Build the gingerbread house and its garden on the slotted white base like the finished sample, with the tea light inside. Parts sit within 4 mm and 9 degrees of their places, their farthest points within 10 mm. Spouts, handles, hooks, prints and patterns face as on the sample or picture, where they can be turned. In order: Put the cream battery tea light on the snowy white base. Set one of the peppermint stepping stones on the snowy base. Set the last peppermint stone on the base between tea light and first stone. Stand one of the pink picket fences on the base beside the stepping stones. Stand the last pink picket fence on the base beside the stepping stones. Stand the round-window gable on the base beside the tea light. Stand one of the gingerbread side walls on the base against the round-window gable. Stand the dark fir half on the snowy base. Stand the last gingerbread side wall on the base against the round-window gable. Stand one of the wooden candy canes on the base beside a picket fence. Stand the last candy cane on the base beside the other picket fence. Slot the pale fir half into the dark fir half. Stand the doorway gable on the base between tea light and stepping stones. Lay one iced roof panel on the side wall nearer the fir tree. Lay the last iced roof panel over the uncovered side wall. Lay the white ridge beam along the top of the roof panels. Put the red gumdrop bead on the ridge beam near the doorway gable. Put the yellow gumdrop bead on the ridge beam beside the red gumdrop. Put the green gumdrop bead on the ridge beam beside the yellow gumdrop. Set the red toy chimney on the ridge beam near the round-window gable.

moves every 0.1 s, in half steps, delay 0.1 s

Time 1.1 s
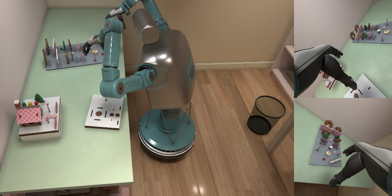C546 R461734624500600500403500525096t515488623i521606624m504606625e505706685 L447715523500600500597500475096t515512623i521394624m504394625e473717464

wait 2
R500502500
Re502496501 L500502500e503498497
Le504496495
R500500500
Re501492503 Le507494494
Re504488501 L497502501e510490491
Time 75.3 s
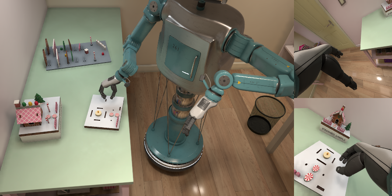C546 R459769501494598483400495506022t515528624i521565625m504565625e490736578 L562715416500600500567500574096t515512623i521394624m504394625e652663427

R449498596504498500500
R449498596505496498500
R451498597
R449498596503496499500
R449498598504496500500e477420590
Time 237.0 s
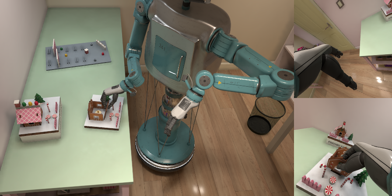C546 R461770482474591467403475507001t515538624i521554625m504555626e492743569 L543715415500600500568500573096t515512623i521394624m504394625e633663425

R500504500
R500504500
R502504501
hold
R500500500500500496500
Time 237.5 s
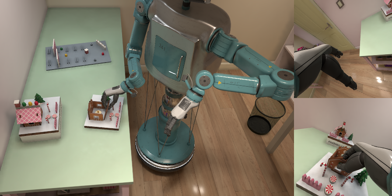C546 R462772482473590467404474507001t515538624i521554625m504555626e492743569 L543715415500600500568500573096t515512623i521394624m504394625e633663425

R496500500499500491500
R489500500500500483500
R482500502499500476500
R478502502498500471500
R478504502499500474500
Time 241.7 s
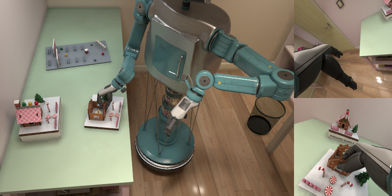C546 R458772482496594465400499507001t515538624i521554625m504555626e490742569 L543715415500600500568500573096t515512623i521394624m504394625e633663425

hold
hold
R499504502499500497500t503521492i499487494m500493497
R497508501497500497500t504532484i498479489m500489494
R497512501t505536480i498476487m501487493
R499512502t505536480m501487493
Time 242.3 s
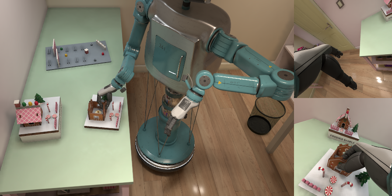C546 R458772482497593464400500507000t516539624i522553625m504554625e490742570 L543715415500600500568500573096t515512623i521394624m504394625e633663425

R501512503i498476487
R502510501
hold
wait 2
R502506501t502519492i499487494m501493497
R502502501500500500500t501500500i500499500m500499500e495498502
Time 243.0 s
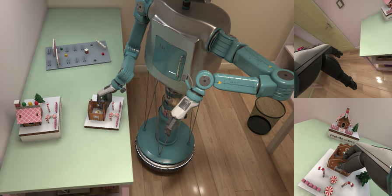C546 R457773482497593464400500507000t515540624i521553625m504554625e490743570 L543715415500600500568500573096t515512623i521394624m504394625e633663425

R502500501t500499500i500501500m500501500
Rt500499500i500502500m500502500
R500502500t500499500i500502500m500502500
Rt500498500i500503500m500503500
Rt500492500i500508500m500508500
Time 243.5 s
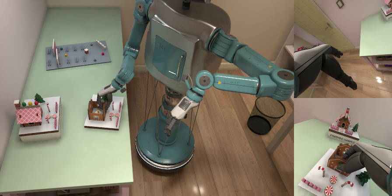C546 R458773482497593464400500507005t515536624i520556625m504556626e489742571 L543715415500600500568500573096t515512623i521394624m504394625e633662425

hold
Rt500495500i501506500
Rm500502500
hold
hold
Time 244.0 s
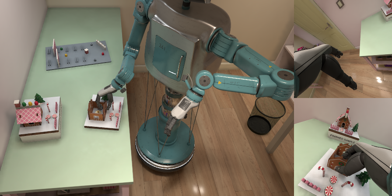C546 R458773482497593464400500507020t515529624i521564625m504564625e489742571 L543715415500600500568500573096t515512623i521394624m504394625e633662425

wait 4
R500484500t500499500i500501500m500501500
R500466500
R500448500
R500438500
R497432501e484496481
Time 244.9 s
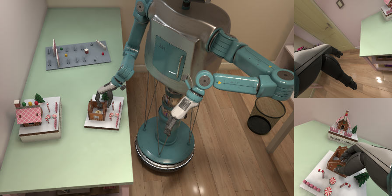C546 R458767483497593463400500507022t515528624i521565625m504565625e489742569 L543715415500600500568500573096t515512623i521394624m504394625e633662425

R495432507e479494483
R481434521502498501500
R468442537504496501500
R453460554506494500500
R441480567506494500500
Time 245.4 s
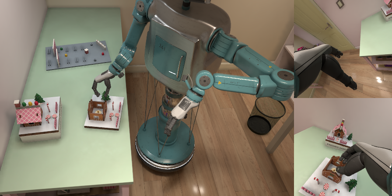C546 R454750487497593464400499506022t515528624i521565625m504565625e483740567 L543715415500600500568500573096t515512623i521394624m504394625e633663425

R434496575508494501500e463484573
R432506581508494501500e464478585
R429512582508492501500
R429514582508492501500
R429514582508492501500
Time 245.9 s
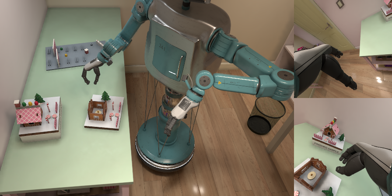C546 R437749507499596471400499499022t515528624i521565625m504565625e474735586 L543715415500600500568500573096t515512623i521394624m504394625e633663425

R428514584508492501500
R428514584508494501500e486454580
R429514582508494501500
R429512582508492501500
R429512582510492502500
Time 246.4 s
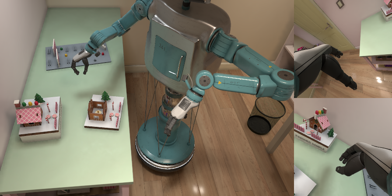C546 R418752530500598478400498492022t515528624i521565625m504565625e471725608 L543715415500600500568500573096t515512623i521394624m504394625e634663425

R431514582510492502500
R431514582508494501500
R428514584508494501500
R428514584508492501500
R429514582508492501500
